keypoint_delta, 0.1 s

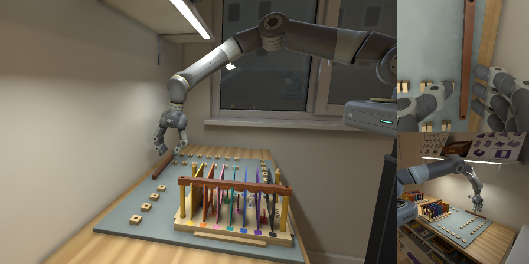R -124 273 901, -18 98 3, -97 -18 16, 28, tips 0 -27 176, 30 24 179, 0 24 178, -30 25 178. Base. Camera 361, 0 21 98, 100 -1 0

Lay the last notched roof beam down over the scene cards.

R500504500500499500500499500t500500500i500500500m500500500r500499500 B500500500
